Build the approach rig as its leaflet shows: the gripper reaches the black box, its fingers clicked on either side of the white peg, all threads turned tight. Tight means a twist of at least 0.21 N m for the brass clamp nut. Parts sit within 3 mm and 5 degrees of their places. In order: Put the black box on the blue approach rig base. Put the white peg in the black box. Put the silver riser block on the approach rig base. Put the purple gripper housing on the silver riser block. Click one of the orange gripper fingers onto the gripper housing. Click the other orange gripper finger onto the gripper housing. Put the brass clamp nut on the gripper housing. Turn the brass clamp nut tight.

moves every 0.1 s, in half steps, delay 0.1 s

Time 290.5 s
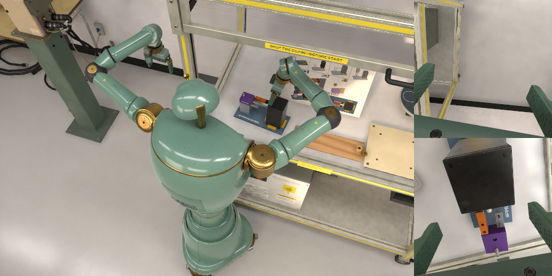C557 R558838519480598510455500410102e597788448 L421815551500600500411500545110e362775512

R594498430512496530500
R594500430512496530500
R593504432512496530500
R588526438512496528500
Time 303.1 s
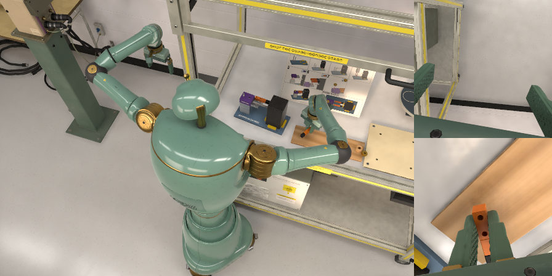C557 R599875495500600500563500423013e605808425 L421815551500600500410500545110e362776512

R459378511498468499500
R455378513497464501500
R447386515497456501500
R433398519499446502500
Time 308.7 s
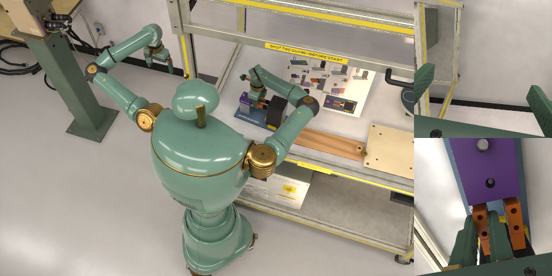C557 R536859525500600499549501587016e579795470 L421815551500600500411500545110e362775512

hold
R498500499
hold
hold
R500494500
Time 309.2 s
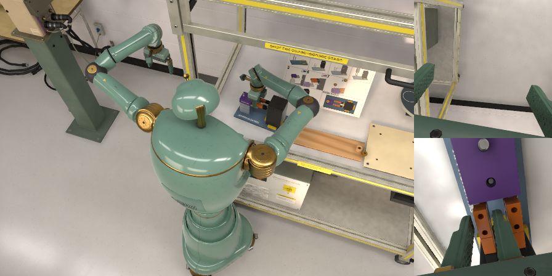C557 R536859525500600499549501587023e579795470 L421815551500600500411500545110e362776512

R501466498
R502432497
R509402489502502501500
R523394476502504501500
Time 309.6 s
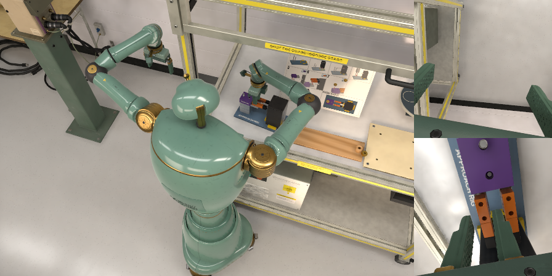C557 R536849525500600499549501587023e580790469 L421815551500600500410500545110e362776512

R557428455505508503500
R586478432509514505500
R600512420510516506500
R604524417510516506500
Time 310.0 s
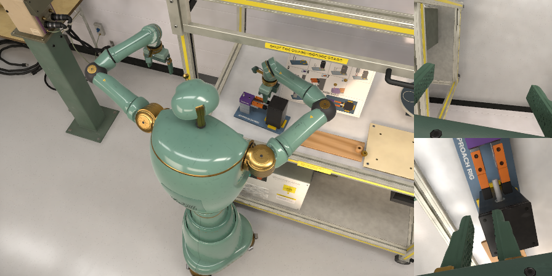C557 R549838514498600505555497583023e591782456 L421815551500600500411500545110e362776512

R602528418509518508500
R602528418509518508500
R600528417508516507500
R602528418508516507500
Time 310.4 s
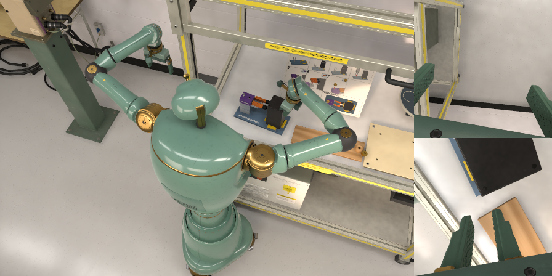C557 R571844496493599514565494575023e605789428 L421815551500600500410500545110e362776512

R602528418508516510500
R599526422508516510500
R600526420509516508500
R600526420509516508500
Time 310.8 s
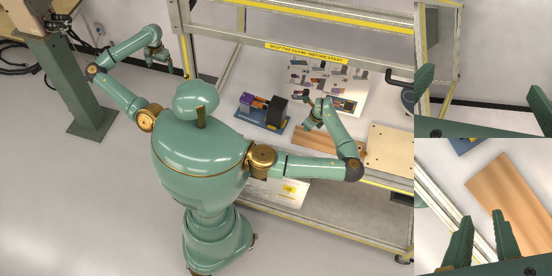C557 R593850479489597522574494566023e606794398 L421815551500600500410500545110e362776512

R598526421508516510500
R598526421508516510500
R600528420508516510500
R600528420508516510500
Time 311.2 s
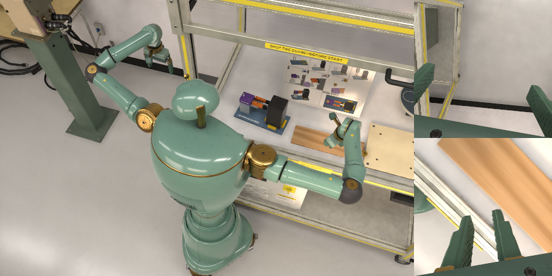C557 R614855461485594530582495557023e601795378 L421815551500600500410500545110e362776512

R600526420507516511500
R596524424506514510500
R579520437505512508500
R556514456504510505500
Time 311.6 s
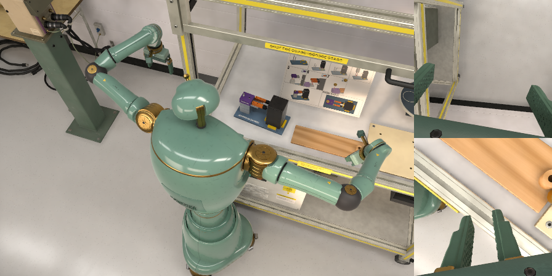C557 R635861444481591537588499547023e598794372 L421815551500600500410500545110e362776512

R530508476
hold
hold
R499498502500500500500
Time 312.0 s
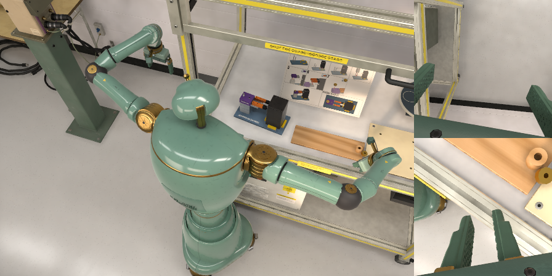C557 R641862440481590539590500544023e598794373 L421815551500600500411500545110e362776512

R500498500
hold
hold
B500494506
B500483516
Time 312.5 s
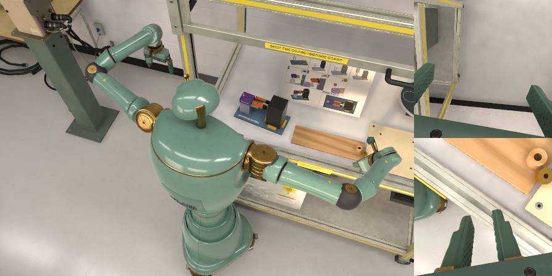C557 R641862440481590540590500544023e598794373 L421815551500600500411500545110e362776512

B501472526
B501465533
B501461537
B501460537
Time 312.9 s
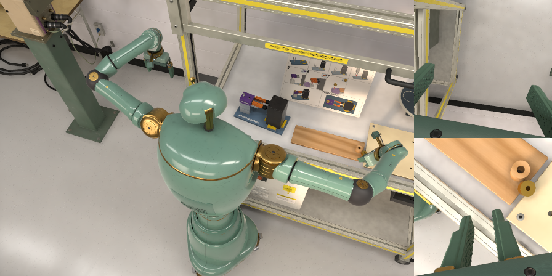C557 R651862448477590538586500552023e617794380 L423815541500600500407500537110e368776495

B501463534
B501471527
B500482517
hold
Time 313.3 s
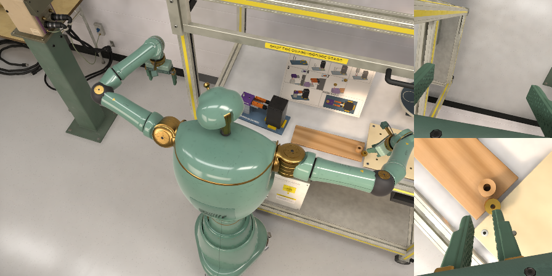C557 R661863458474590536581500559023e630794386 L425815531500600500404500529110e373776483

hold
hold
hold
hold
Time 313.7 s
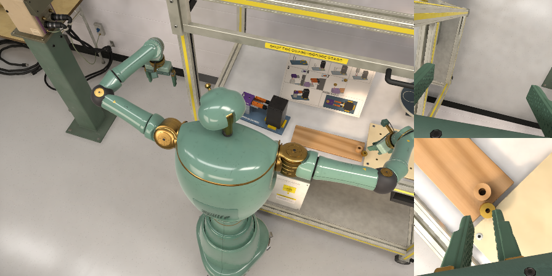C557 R661862460474590535580500560023e632794387 L424815530500600500404500528110e374776481

hold
hold
hold
hold
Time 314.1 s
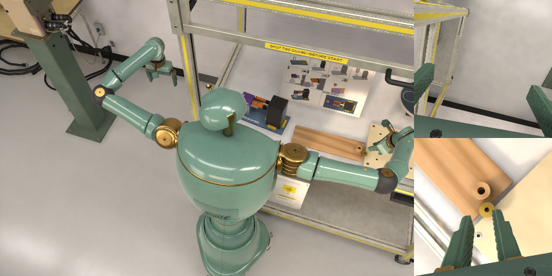C557 R661862460474590535580500560023e632794387 L425815530500600500404500528110e374775481

hold
R502522501500500500525
R503540502
R502532501
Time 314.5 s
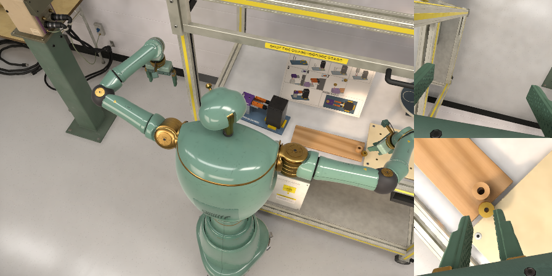C557 R662864460474590535580500560041e632795387 L425815530500600500404500528110e374775481

hold
hold
hold
hold
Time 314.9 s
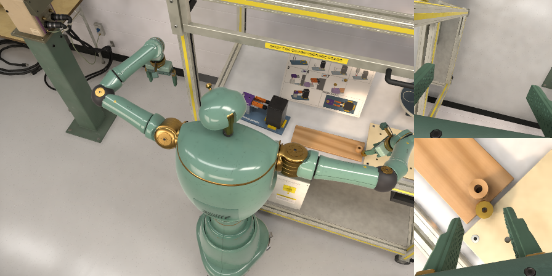C557 R662868460474590535580500560048e632795389 L425815530500600500404500528110e374776481

hold
hold
R499508502491498499494
R498520503482496499500
R498530508474496496500
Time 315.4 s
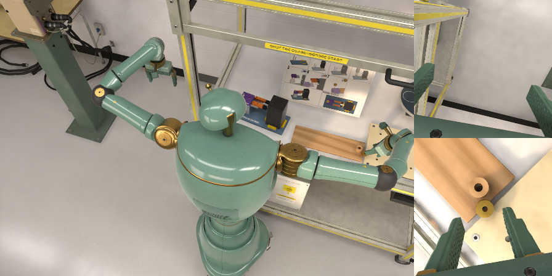C557 R662870460474592529579504561042e633796392 L425815530500600500404500528110e374775481

R497536510470496496500
R492544509473494498500
R490548506480496498500
R491540504
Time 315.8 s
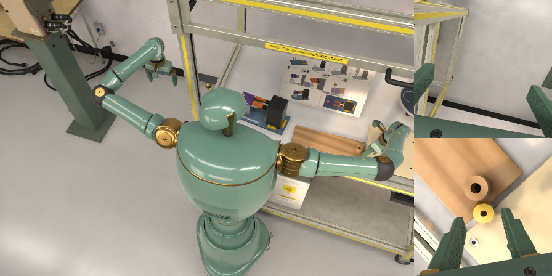C557 R661878462474596512578513562042e635798401 L425815530500600500404500528110e374775481

R494526503
R497512501
hold
R498502499
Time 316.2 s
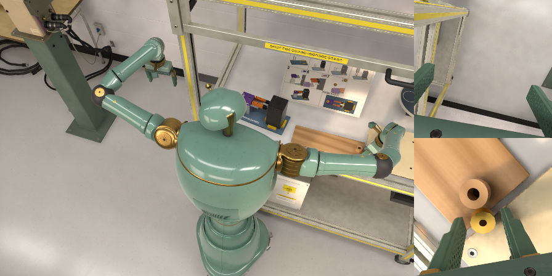C557 R660883463475596509578514561042e635800405 L425815530500600500404500528110e374775481

R498502499500500500474
hold
hold
hold
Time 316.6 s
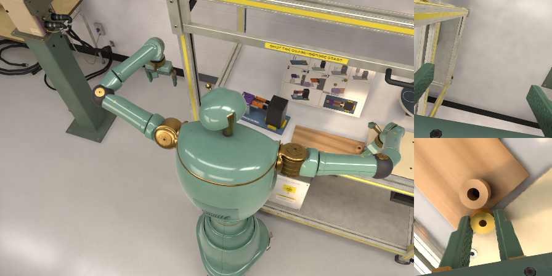C557 R660883463475596510578514561026e635800404 L425815530500600500404500528110e374776481

hold
hold
R500502500
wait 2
R497470501500498500500
R492434505501496498500
R472410516502486497500
R447400527505476496500
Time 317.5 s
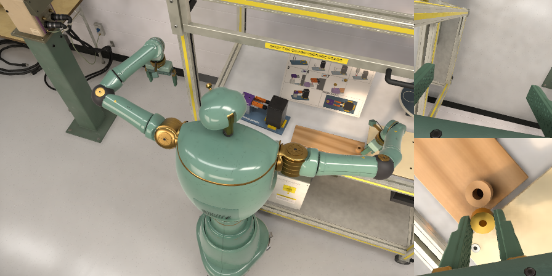C557 R659877463476597510577513563026e635798402 L425815530500600500404500528110e374776481

R433398535506470494500
R429400537506468494500
R426404540506464494500
R420412541506462494500
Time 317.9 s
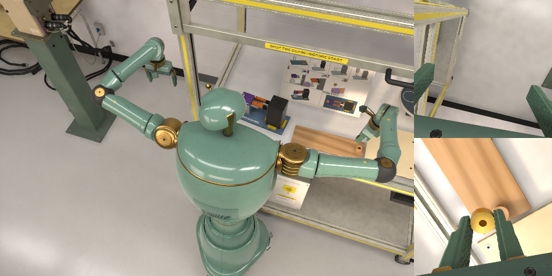C557 R646855470479597509563507577026e634795398 L425815530500600500404500528110e374775481

R412426548506458494500
R402440552506454494500
R395460556507452492500e505488563
R392478557507450492500e501486570
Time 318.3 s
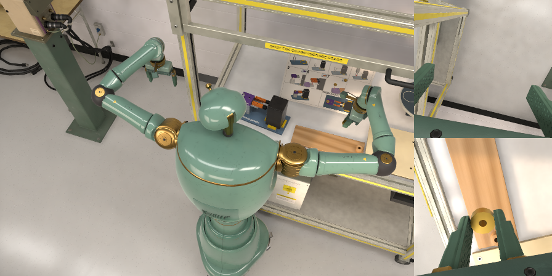C557 R628839480481598507536500593026e635793405 L425815530500600500404500528110e374775481

R391488559507448492500
R388496560507448492500
R388500560506448494500
R389500558506448494500
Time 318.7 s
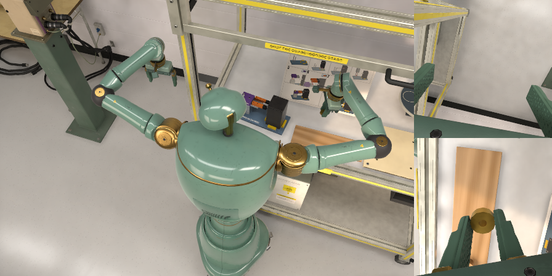C557 R604836493486599505499495600026e634791423 L425815530500600500404500528110e374775481

R388500560505448491500
R391500559505448491500
R388500560504448493500
R389500558503448495500
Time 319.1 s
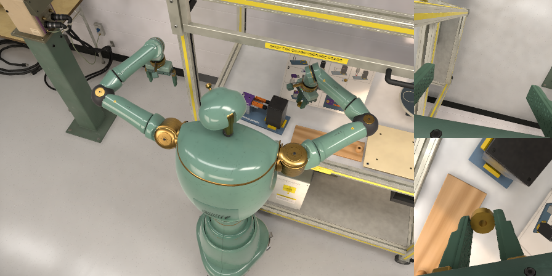C557 R581836506490599503460493592026e627789446 L425815530500600500404500528110e374775481

R391502559503448495500
R391506559503448495500
R389514558503448495500
R389522558503448495500
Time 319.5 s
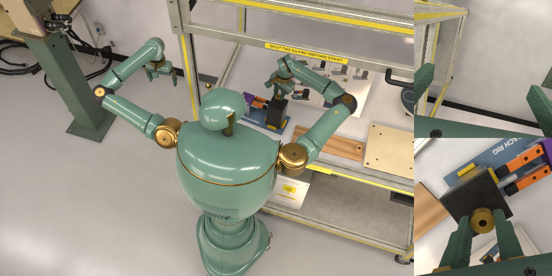C557 R557837520494600501428495569026e610786467 L425815530500600500404500528110e374775481

R392530557501450494500
R400534555501452494500
R421530544502460497500
R442522531503472499500
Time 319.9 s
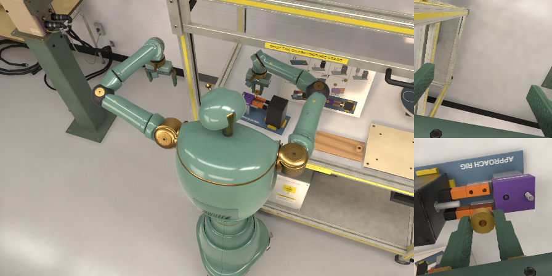C557 R534843532499600499407499537026e587786483 L425815530500600500404500528110e374775481

R469512517502486501500
hold
R502500501500500500500
hold
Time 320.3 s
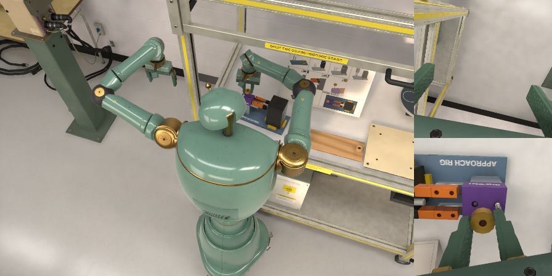C557 R526846537500600500403500525026e577787486 L425815530500600500404500528110e374775481

hold
R485502505
R473506510
R476508509
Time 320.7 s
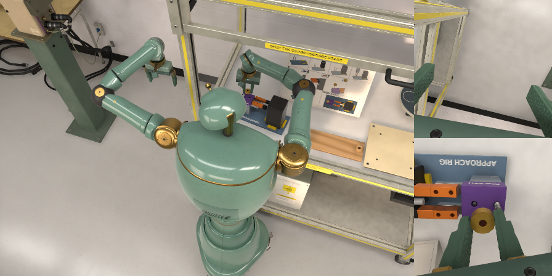C557 R525847537500600500403500525026e576787486 L425815530500600500404500528110e374775481

R484506507
R494506503
R498512499
R501516498
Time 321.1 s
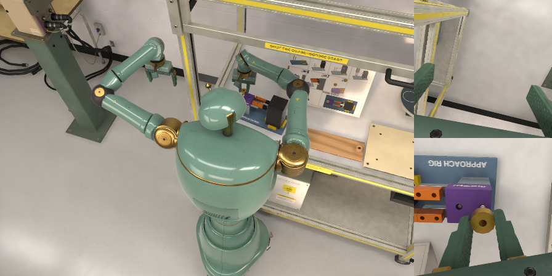C557 R521849539500600500403500525026e571788487 L425815530500600500404500528110e374775481

R501516498
hold
R500502500
hold
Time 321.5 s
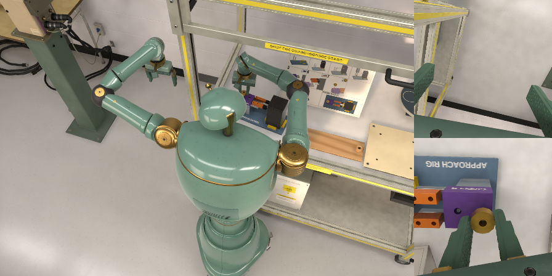C557 R522852539500600500403500525026e571790487 L425815530500600500404500528110e374775481

hold
R501504498
R501510498
R500512500
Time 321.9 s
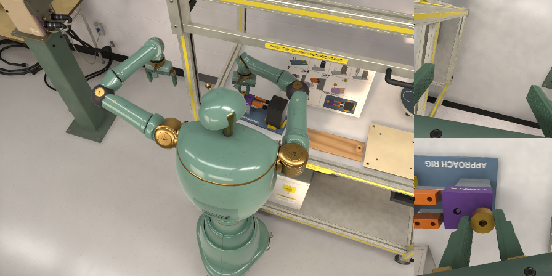C557 R522853539500600500403500525026e571790487 L425815530500600500404500528110e374775481

R498510499500506500500
R499504497499544502500
R501504498499582502500e504520500
R500504500500600500500
